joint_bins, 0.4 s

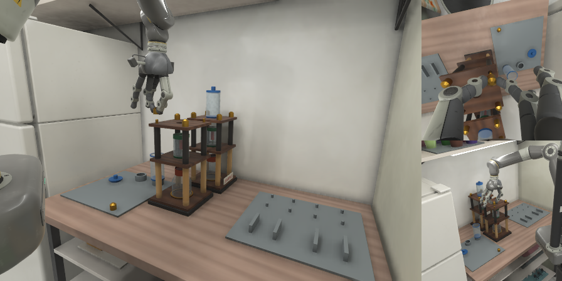R joints 2 27 51 92 -42 81 -74, 493 347 356, -2 7 -100, -22 97 8, 15, tips 0 -20 175, 30 96 176, 0 18 178, -30 95 176. Torso joints 805. Base. Camera 187 -419 417, 56 80 -21, 82 -57 2

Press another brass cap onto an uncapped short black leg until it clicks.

128 129 127 129 128 126 129 0 128 128 128 128 128 128 128 128 128 128 128 128 128 128 128 128
